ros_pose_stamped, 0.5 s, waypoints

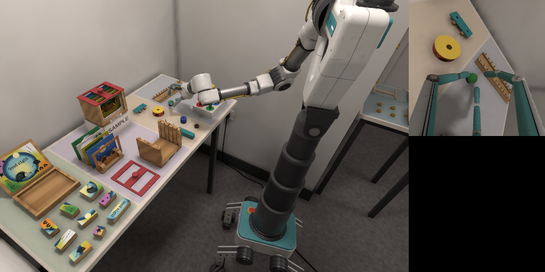R 630 -328 846, 66 -36 -66, -13 -92 37, 41, tips 0 -27 199, 23 13 199, -23 14 199. Base. Camera 216 709 1595, 16 -72 -68, -97 -25 4
pose: {position: {x: 0.6303, y: -0.3277, z: 0.8460}, orientation: {x: 0.912, y: 0.008, z: 0.358, w: 0.202}}
gripper: {position: 0.0413}
thumb: {thumb_x: 0.0000, thumb_y: -0.0274, thumb_z: 0.1994}
index: {index_x: 0.0234, index_y: 0.0134, index_z: 0.1992}
middle: {middle_x: -0.0231, middle_y: 0.0137, middle_z: 0.1993}
base: {forward: 0.0000, left: 0.0000, turn_left: 0.000}

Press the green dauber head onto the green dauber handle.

pose: {position: {x: 0.6382, y: -0.3324, z: 0.8290}, orientation: {x: 0.909, y: 0.005, z: 0.363, w: 0.207}}
gripper: {position: 0.0414}
thumb: {thumb_x: 0.0000, thumb_y: -0.0272, thumb_z: 0.1992}
index: {index_x: 0.0237, index_y: 0.0135, index_z: 0.1992}
middle: {middle_x: -0.0232, middle_y: 0.0131, middle_z: 0.1992}
base: {forward: 0.0000, left: 0.0001, turn_left: 0.000}
